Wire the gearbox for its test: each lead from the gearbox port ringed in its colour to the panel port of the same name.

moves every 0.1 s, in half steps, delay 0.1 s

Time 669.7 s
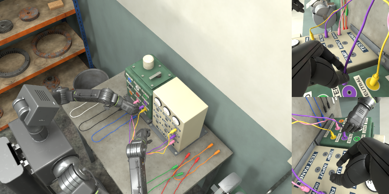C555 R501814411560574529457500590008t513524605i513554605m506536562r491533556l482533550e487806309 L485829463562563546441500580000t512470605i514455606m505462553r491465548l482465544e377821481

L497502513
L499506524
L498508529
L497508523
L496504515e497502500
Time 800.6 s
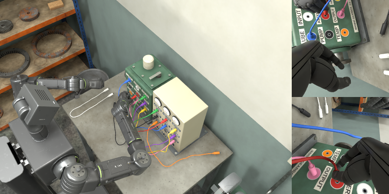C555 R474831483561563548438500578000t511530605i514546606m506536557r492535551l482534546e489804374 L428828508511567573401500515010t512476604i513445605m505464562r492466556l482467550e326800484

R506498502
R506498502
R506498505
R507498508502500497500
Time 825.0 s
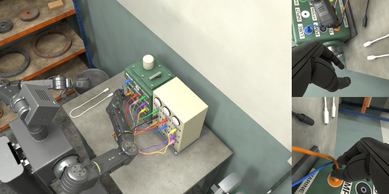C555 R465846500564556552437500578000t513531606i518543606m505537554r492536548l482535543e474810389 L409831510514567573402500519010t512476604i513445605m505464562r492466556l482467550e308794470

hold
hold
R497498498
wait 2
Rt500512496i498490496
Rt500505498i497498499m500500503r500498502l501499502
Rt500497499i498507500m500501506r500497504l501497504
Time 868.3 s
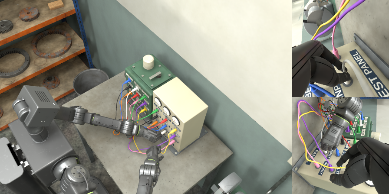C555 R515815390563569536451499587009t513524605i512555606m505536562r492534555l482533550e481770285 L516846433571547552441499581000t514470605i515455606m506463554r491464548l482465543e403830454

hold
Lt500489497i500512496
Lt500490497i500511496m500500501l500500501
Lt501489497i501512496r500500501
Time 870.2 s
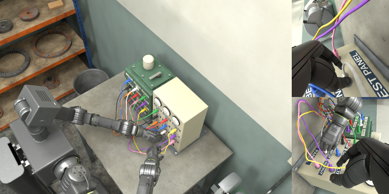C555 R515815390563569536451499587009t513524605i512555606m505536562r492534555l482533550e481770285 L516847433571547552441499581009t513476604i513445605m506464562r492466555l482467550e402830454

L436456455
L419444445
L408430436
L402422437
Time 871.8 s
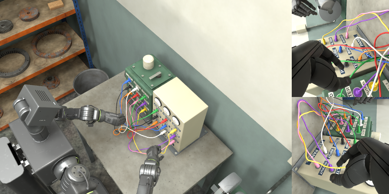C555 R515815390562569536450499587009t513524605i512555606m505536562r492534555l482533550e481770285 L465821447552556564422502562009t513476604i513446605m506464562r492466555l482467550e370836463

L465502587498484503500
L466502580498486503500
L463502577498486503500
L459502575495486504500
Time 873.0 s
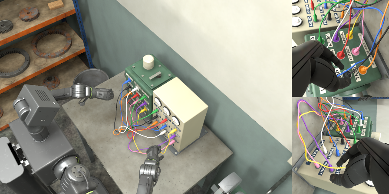C555 R515815390563569536450499587009t513524605i512555606m505536562r492534555l482533550e481770285 L445822486533564570409501542009t513476604i513446605m506464562r492466555l482467550e343822477

L419490571495480504500
L431490556495484504500e440458499
L457494532498490503500e465476496
L478496516
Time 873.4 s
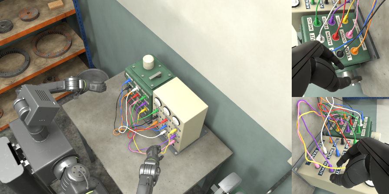C555 R514815390563569536450499587009t513524605i512555606m505536562r492534555l482533550e481770285 L433821498525567570406500533009t513476604i513446605m506464562r492466555l482467550e330813478

hold
hold
hold
hold
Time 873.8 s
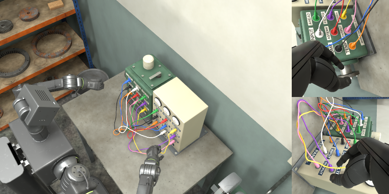C555 R515815390563569536451499587009t513524605i512555606m505536562r492534555l482533550e481769285 L430820500522567570405499531009t513476604i513446605m506464562r492466555l482467550e328811478

L498500499
hold
hold
hold
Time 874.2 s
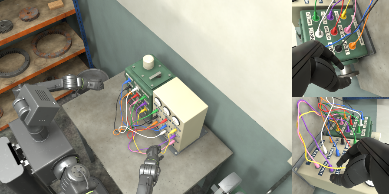C555 R514815390563569536451499587009t513524605i512555606m505536562r492534555l482533550e481769285 L430821500522567570405499531009t513476604i513446605m506464562r492466555l482467550e328811478

hold
hold
hold
hold
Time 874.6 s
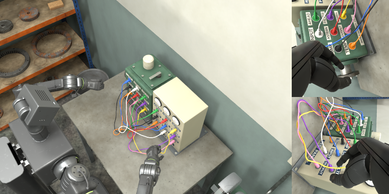C555 R515815390563569536451499587009t513524605i512555606m505536562r492534555l482533550e481769285 L430821500522567570405499531009t513476604i513446605m506464562r492466555l482467550e328811478

done
